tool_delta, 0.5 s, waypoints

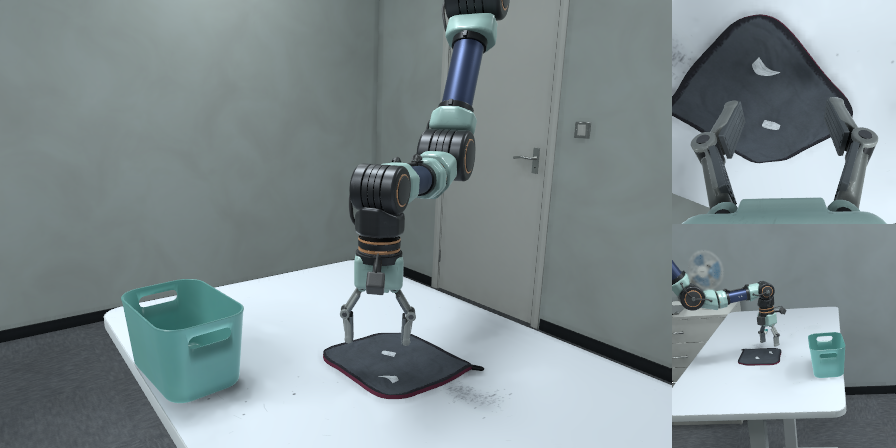R 65 356 755, 0 100 0, -100 0 9, 74. Base. Camera 420, 0 23 97, 100 0 0

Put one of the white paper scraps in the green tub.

R442481515500500500470 B500500500
